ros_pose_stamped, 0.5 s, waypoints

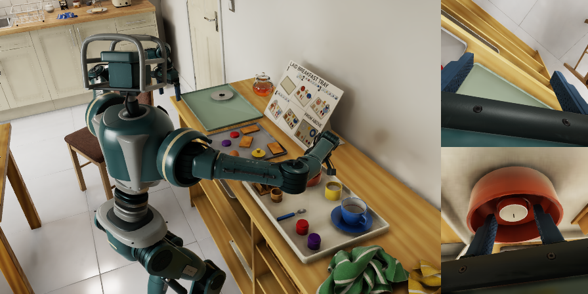R 522 -348 36, 7 42 -90, -99 15 -1, 52. L 420 332 215, 0 0 -100, -1 100 0, 110. Base. Camera -550 -1000 976, 58 61 -55, 69 -72 -6
right_pose: {position: {x: 0.5217, y: -0.3477, z: 0.0365}, orientation: {x: -0.637, y: 0.739, z: 0.139, w: 0.168}}
right_gripper: {position: 0.0521}
left_pose: {position: {x: 0.4199, y: 0.3320, z: 0.2150}, orientation: {x: 0.006, y: -1.000, z: 0.002, w: 0.000}}
left_gripper: {position: 0.1100}
base: {forward: 0.0000, left: 0.0000, turn_left: 0.000}

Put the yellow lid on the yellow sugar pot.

right_pose: {position: {x: 0.5252, y: -0.2952, z: 0.0807}, orientation: {x: -0.683, y: 0.710, z: 0.101, w: 0.139}}
right_gripper: {position: 0.0467}
left_pose: {position: {x: 0.4196, y: 0.3322, z: 0.2151}, orientation: {x: 0.006, y: -1.000, z: 0.002, w: 0.000}}
